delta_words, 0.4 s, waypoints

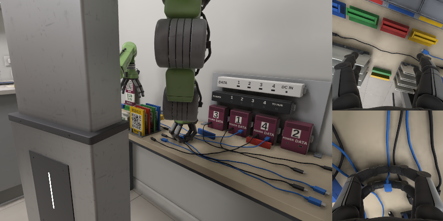R 87 369 845, -1 100 2, -89 0 -45, 0, tips 19 -5 130, 18 9 130, -18 13 129, -18 -14 130. L -207 224 1203, 0 100 2, 89 1 -46, 126, tips 18 74 147, 18 -74 147, -18 -74 147, -18 74 147. Base. Camera 367, 1 26 97, 100 -2 0

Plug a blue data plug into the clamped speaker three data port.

R left 1 down 1 tipaway 0 open 1t500520482i500470473m500472478r500529477 L right 1 tipaway 0 B500500500
